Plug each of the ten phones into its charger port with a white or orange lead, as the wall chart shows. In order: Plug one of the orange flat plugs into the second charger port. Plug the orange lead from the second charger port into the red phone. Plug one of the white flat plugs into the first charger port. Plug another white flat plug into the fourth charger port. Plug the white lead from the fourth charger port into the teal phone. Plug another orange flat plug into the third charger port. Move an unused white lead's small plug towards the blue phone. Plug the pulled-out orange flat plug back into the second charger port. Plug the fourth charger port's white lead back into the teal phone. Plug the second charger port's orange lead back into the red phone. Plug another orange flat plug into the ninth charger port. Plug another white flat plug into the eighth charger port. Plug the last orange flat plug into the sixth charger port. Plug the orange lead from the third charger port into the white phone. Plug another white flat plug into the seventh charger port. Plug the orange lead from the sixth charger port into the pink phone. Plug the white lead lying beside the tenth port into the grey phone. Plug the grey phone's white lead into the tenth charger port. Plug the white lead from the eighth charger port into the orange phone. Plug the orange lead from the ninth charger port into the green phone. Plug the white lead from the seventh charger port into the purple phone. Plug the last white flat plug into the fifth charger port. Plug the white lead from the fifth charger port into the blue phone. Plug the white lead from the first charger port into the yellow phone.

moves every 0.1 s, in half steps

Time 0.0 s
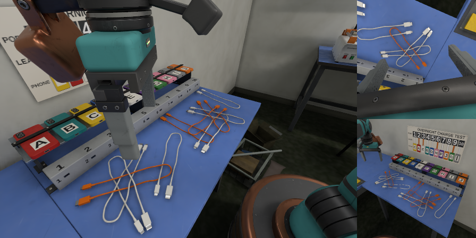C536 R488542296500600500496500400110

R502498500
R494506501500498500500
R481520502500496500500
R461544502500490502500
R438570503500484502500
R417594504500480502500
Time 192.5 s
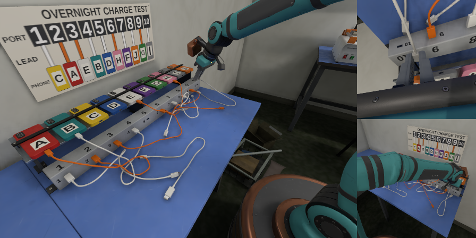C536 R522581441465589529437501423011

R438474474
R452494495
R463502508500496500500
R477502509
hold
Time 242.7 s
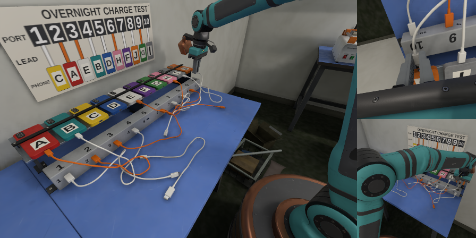C536 R523580455490599507442500419011

hold
R500496498
hold
hold
hold
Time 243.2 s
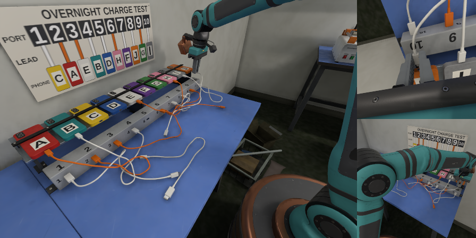C536 R523579455490599507442500419011

hold
R500496498
R498496500
R493496503500498500500
R490496506
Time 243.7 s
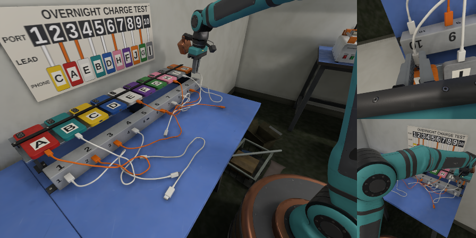C536 R523579456490599507442500419011

R489496506
R488496508
R488496508
R488498510
R488498510
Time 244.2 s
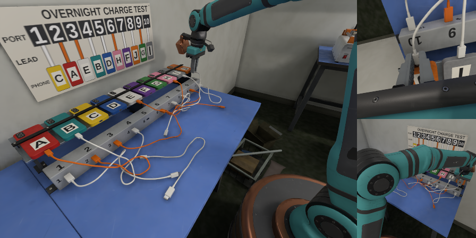C536 R521579457491599506442500418011

R488498508
hold
hold
hold
R496498501502500502511
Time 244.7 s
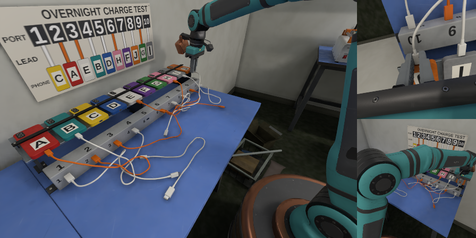C536 R520579457491599506442500418014

R498498500
R505496497
R507492495
R508476493502502502500
R508460492500508500500
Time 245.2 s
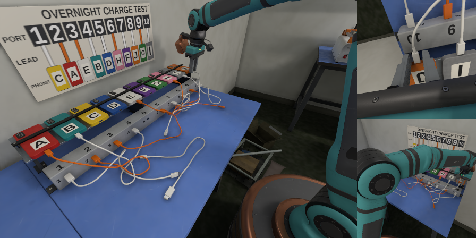C536 R520578457491599506442500419022

R517456477500530498500
R531462460499556496500
R544478440497582493500
R555492426495602493500
R559506419493612492500
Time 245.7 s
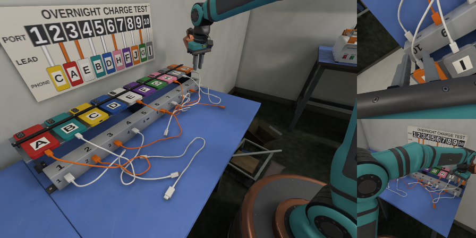C536 R526573449497600508413501450022

R560512415492616492500
R560516415491618494500
R558520415491618494500
R558522415489618495500
R556524414488618497500
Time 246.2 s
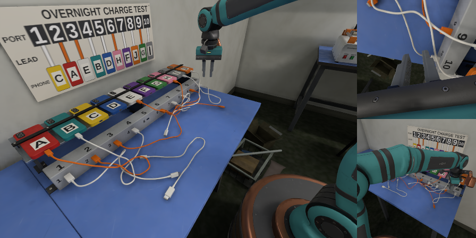C536 R537577433504600501403503525022

R556524412488618499500
R554524412489618502500
R554524414489618504500
R552524415489618504500
R551524417490616506500
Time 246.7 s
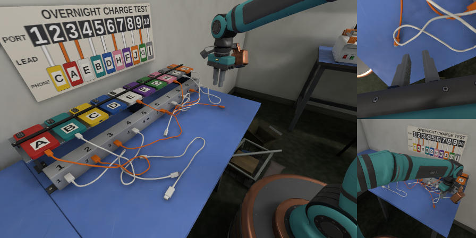C536 R547582417499600493448506585022

R548526421492612507500
R542536431494598507500
R535548444495578505500
R522554464497552503500
R513552480
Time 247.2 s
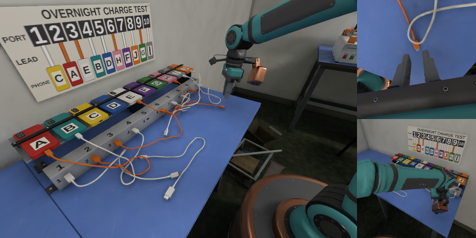C536 R554591406491599492501508600022

R506534491
hold
hold
R502500498
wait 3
R502498498499496506500
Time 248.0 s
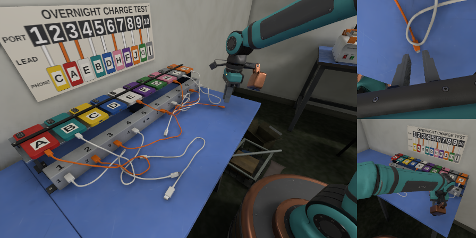C536 R554594406490599492504508600022

R502498498498492510500
R502496498497488512500
R502496498497490512500
R502496498498492508500
hold
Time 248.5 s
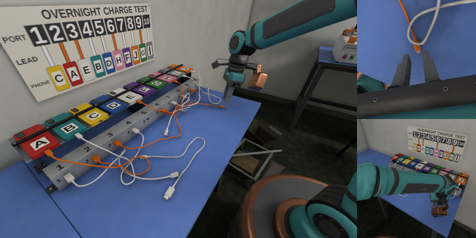C536 R554594406485598490498510600022

hold
hold
hold
R498512500506500499500
R494526499513500499500
R484536497516500500500
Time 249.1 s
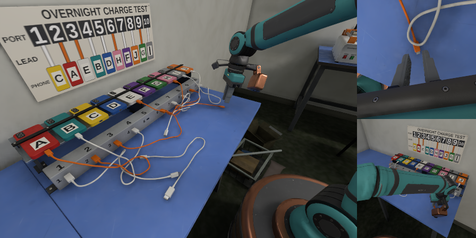C536 R554596406485598492496508600022

R477536495516500500500
R479532495512502501500
R486530497
R495522497
R500512498502500500500
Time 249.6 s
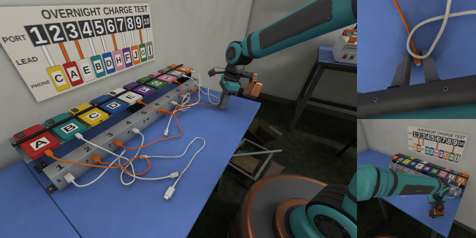C536 R551602405485599499497500600022

hold
R502500498500500500478
R502498498500500500500
hold
hold
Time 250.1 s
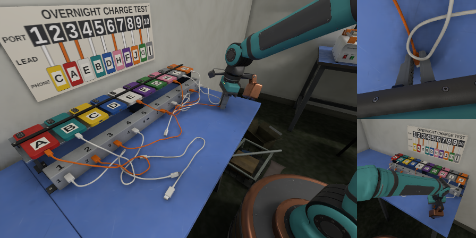C536 R551603405485599499497500600012

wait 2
R502496492513504499500
R502494484524510495500
R502488472539516490500
R502484464546518488500
R497478448548516486500
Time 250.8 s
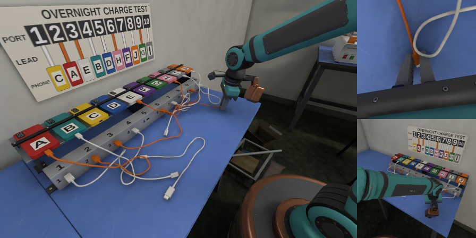C536 R551602402490598515503485599012

R490472432542510487500
R481464418531500489500
R471454411519488490500
R460438430508468492500
R453424453502450490500
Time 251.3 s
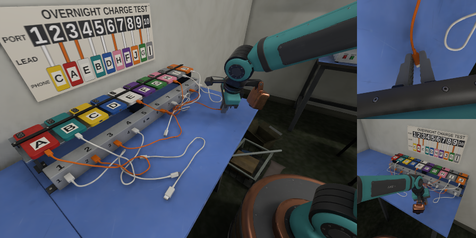C536 R547596388497594535500465594012

R451412483500434490500
R449408501502428490500
R449414515502424492500
R450422522503424495500
R449436528502424498500
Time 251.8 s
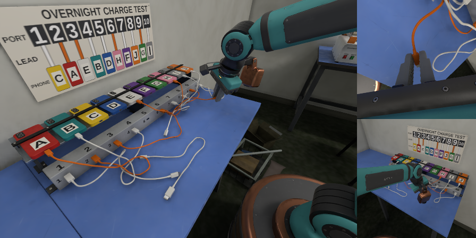C536 R537580388488594532457466584012

R450448532502422500500
R452458532502422500500
R452462532502422500500
R454464533502424502500
R456466531500428502500
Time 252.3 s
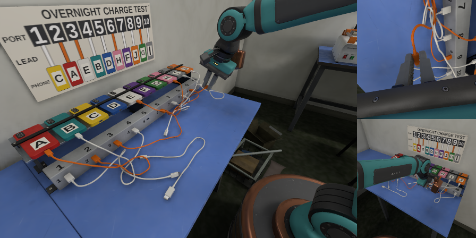C536 R528572394474594523422466552012

R463472527500438502500
R471476518500452500500
R483486511500470500500
hold
hold
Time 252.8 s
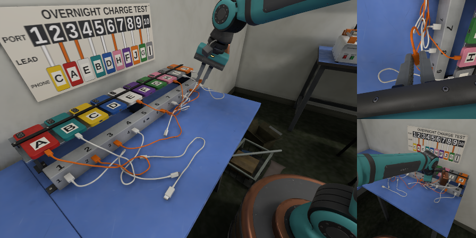C536 R522568398468594513410466526012

hold
hold
hold
R491498502500488500500
R482500506500476500500
R469502511500460502500
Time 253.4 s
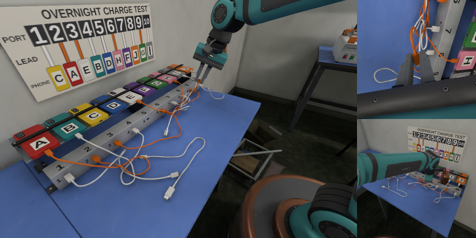C536 R521568398468594511408466519012

R460504514500448502500
R455504517502442502500
R451506518502438502500
R451506518502438502500
R451508516500436502500
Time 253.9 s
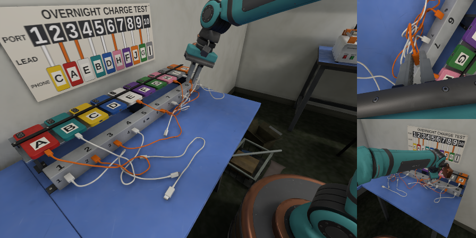C536 R512569402465594498408465484012

R450510513500436502500
R450514511500436500500
R446518511500438500500
R447524509500438500500
R447528509500436502500
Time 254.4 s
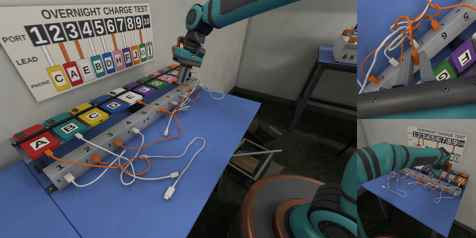C536 R502573404469594484422466447012

R447530509500438502500
R447530509500442502500
R448528511500450500500
R454522514500464500500
R462514516
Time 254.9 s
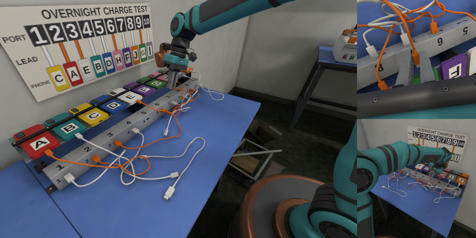C536 R492579406476594475444466424012

R475506513
hold
hold
hold
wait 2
R498498502500500498500
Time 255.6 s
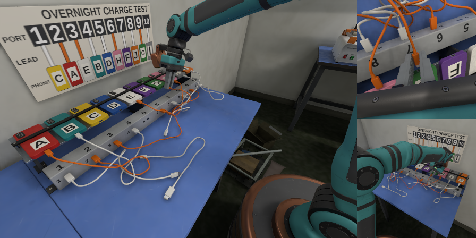C536 R489579408476594474446465423012

R495498503501500496500
R490498506
R490498506501500496500
R490496506
R490496506
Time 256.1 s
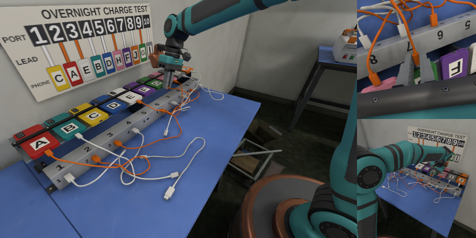C536 R488580409479594474445467423012

R488496508
R488496510
R488498508
hold
hold
